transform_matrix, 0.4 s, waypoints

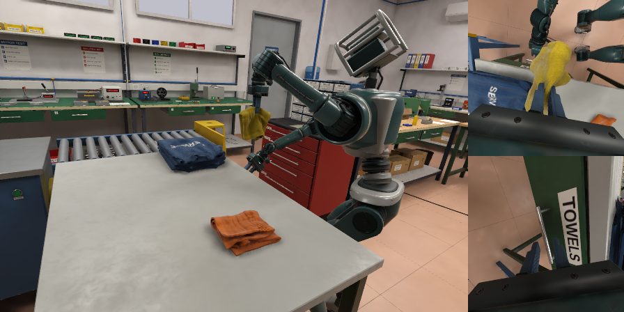R 542 85 718, 25 72 -65, 21 62 76, 26. L 489 100 1082, 0 0 -100, -94 34 0, 9. Base. Camera -223 1138 1274, 59 -74 -33, -77 -64 6
right matrix: -0.944 0.212 0.252 0.542 0.330 0.617 0.715 0.085 -0.004 0.758 -0.652 0.718; gripper: 0.026
left matrix: -0.343 -0.939 0.001 0.489 -0.939 0.343 0.003 0.100 -0.004 0.000 -1.000 1.082; gripper: 0.009
base: 0.000 0.000 0.000

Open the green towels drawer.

right matrix: -0.944 0.208 0.256 0.553 0.329 0.612 0.719 0.113 -0.007 0.763 -0.646 0.690
left matrix: -0.336 -0.942 0.002 0.489 -0.942 0.336 0.003 0.100 -0.004 -0.001 -1.000 1.082; gripper: 0.005
